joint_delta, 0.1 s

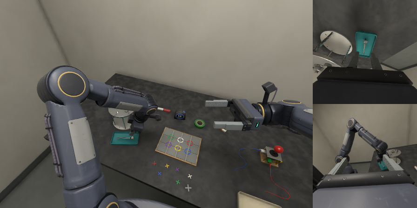R joints 7 21 5 100 60 90 74, 400 -58 380, -22 97 -7, 95 20 -22, 110. L joints 9 35 19 106 -60 70 155, 437 278 102, -6 42 -91, -95 -31 -8, 35. Torso joints 503. Camera 51 24 721, 69 21 -70, 29 -96 0

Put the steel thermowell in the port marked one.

L463564474458481565502500
